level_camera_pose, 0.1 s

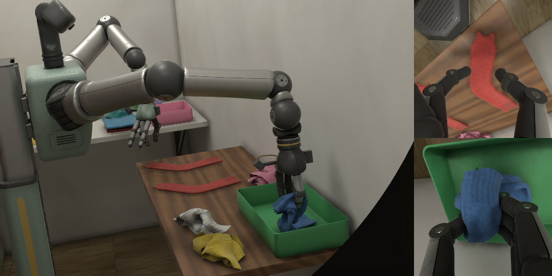R 174 584 1356, 4 99 -11, -23 12 97, 5, tips 0 -10 142, 23 9 145, 0 13 146, -23 10 145. L -267 577 2063, 0 100 0, 48 0 88, 36, tips 0 28 145, 23 -102 129, 0 -26 147, -23 -103 129. Base. Camera 686, -3 27 96, 100 9 0
R544646589504599489477512597005t500500500i500500500m500500500r500500500 L433644766500600500548500588036t500500500i500500500m500500500r500500500 B500500500

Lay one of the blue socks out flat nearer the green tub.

R544644590505599489478512597002t500502500i500499500m500499499 L433644766500600499548500588036r500500501
